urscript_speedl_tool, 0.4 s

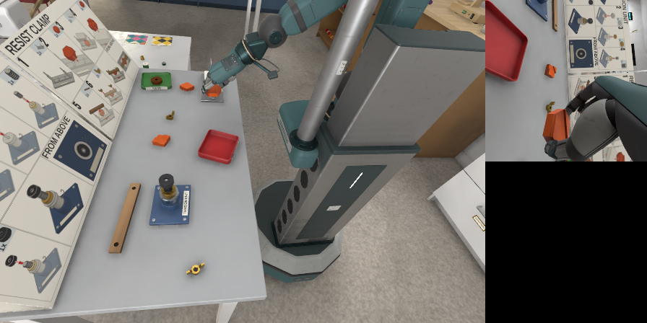R -44 416 645, -33 85 41, -78 0 -63, 28, tips 15 16 124, 15 74 125, 6 44 65. Base. Camera 539, 9 75 65, 99 -11 0

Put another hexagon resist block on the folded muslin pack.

speedl(in_tool([0.000, 0.000, 0.000, 0.00, 0.00, 0.00]), a=5)
rq_move(220)
set_thumb([0.000, 0.000, 0.000])
set_index([0.000, 0.000, 0.000])
set_middle([0.000, 0.003, -0.002])
set_base([0.011, 0.000, -0.002])
